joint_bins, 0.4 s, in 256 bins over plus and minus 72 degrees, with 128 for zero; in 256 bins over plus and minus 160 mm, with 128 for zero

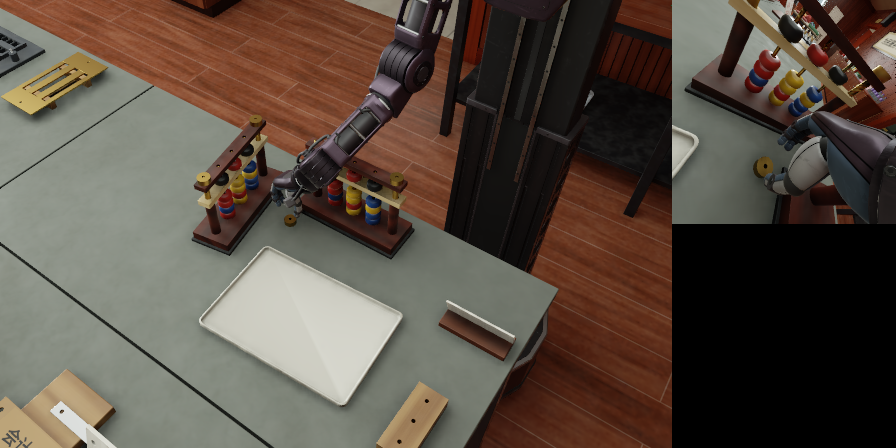R joints 18 -1 13 52 -44 -73 102, 421 -297 51, 0 0 -100, -16 -99 0, 40, tips 13 13 104, 19 65 105, 6 66 105, -8 34 55, -18 33 49. Torso joints 921. Base. Camera 1102 362 1061, -52 -41 -75, -60 80 -1

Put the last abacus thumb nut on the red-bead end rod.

133 130 127 112 126 136 137 104 128 133 128 128 124 128 128 123 128 128 128 128 128 128 128 128 128 128 128
